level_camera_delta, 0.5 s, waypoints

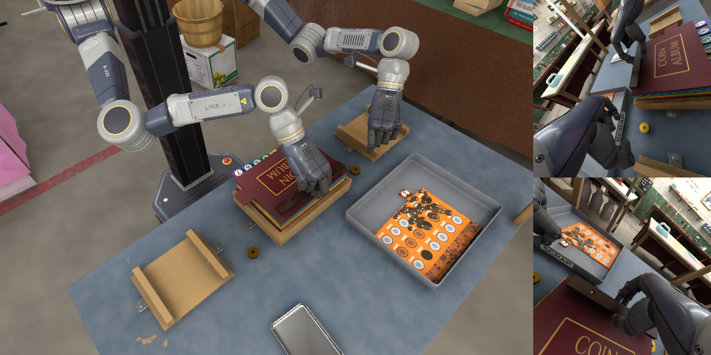R 93 619 462, 3 100 1, 65 -1 -76, 19, tips 16 28 124, 24 62 125, 7 63 125, -10 43 56, -22 42 51. L 253 620 602, 0 100 0, 23 0 97, 23, tips 17 -20 106, 16 -74 107, 6 -43 74, -10 -40 66, -22 -39 60. Base. Camera 727, -2 79 62, 100 2 0

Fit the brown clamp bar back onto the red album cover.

R499503504500498500485t501516495i499493498m499494497r500500500l500500500 L500500500500500500499t500500500i500500500m500500501r500500500l501500500
